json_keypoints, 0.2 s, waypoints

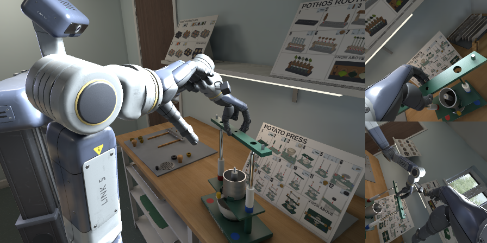R 321 -361 539, 67 23 -71, 36 73 58, 96, tips 15 -12 123, 21 106 124, 4 106 125, -13 107 122, -28 104 102. L 533 -131 364, -1 -2 -100, -100 -6 1, 30, tips 14 -29 124, 23 -74 125, 6 -74 126, -10 -43 56, -22 -41 51. Base. Camera 192 -739 675, 25 90 -37, 96 -28 -6
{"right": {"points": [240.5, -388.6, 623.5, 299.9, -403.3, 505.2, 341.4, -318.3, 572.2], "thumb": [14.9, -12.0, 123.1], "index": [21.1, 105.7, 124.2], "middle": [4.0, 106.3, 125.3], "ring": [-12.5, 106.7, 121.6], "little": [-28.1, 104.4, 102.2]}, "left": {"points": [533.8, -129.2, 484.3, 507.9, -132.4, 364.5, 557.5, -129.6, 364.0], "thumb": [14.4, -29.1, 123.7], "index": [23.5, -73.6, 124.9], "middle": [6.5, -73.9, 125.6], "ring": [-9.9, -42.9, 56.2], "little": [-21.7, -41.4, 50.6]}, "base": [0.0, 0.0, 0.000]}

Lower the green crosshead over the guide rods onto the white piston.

{"right": {"points": [240.3, -388.3, 623.6, 299.8, -403.1, 505.3, 341.3, -318.0, 572.3]}, "left": {"points": [534.1, -127.6, 485.5, 515.5, -130.4, 365.6, 550.5, -128.4, 365.3], "thumb": [15.1, -40.7, 120.7], "index": [22.6, -68.6, 124.2], "middle": [6.3, -68.3, 124.1], "ring": [-10.0, -43.1, 56.1], "little": [-21.1, -40.6, 51.1]}, "base": [-0.1, 0.0, 0.000]}
